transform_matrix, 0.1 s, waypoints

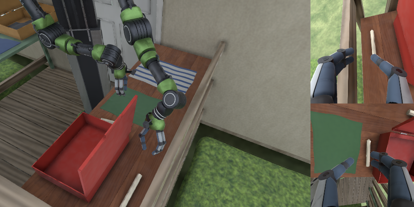R 372 233 221, 24 5 -97, 91 -36 20, 39, tips 0 -29 146, 12 28 146, -12 28 146. L 741 322 220, 60 -25 -76, -64 -72 -28, 39, tips 0 29 145, 12 -27 146, -12 -27 146. Base. Camera 1174 244 973, -67 14 -73, 17 99 4
right matrix: 0.340 0.910 0.236 0.372 0.930 -0.362 0.055 0.233 0.135 0.201 -0.970 0.221; gripper: 0.039; thumb: 0.000 -0.029 0.146; index: 0.012 0.028 0.146; middle: -0.012 0.028 0.146
left matrix: 0.477 -0.638 0.604 0.741 -0.650 -0.719 -0.246 0.322 0.592 -0.275 -0.758 0.220; gripper: 0.039; thumb: 0.000 0.029 0.145; index: 0.012 -0.027 0.146; middle: -0.012 -0.027 0.146
base: 0.000 0.000 0.000

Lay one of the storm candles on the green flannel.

right matrix: 0.339 0.910 0.239 0.372 0.930 -0.362 0.062 0.232 0.143 0.201 -0.969 0.221; index: 0.012 0.028 0.147; middle: -0.012 0.028 0.147
left matrix: 0.473 -0.645 0.600 0.740 -0.660 -0.711 -0.243 0.322 0.583 -0.281 -0.762 0.221; index: 0.012 -0.028 0.147; middle: -0.012 -0.028 0.147
base: 0.005 0.011 -0.074
